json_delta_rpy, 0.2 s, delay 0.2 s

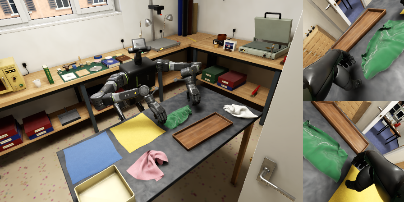R 556 -177 65, 0 1 -100, 98 21 0, 52, tips 15 13 124, 21 80 125, 4 80 125, -12 80 122, -27 82 110. L 555 121 66, 0 0 -100, -96 28 0, 52, tips 15 -13 124, 21 -80 125, 4 -81 125, -12 -81 122, -27 -83 110. Base. Camera 1319 -738 823, -70 46 -54, 59 80 -8

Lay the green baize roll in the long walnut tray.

{"right": {"position": {"x": -3.3, "y": 6.5, "z": -8.5}, "rotation": {"roll": 0.2, "pitch": -0.5, "yaw": -2.3}}, "left": {"position": {"x": -0.7, "y": -6.0, "z": -8.9}, "rotation": {"roll": 0.0, "pitch": 0.1, "yaw": 3.6}}}
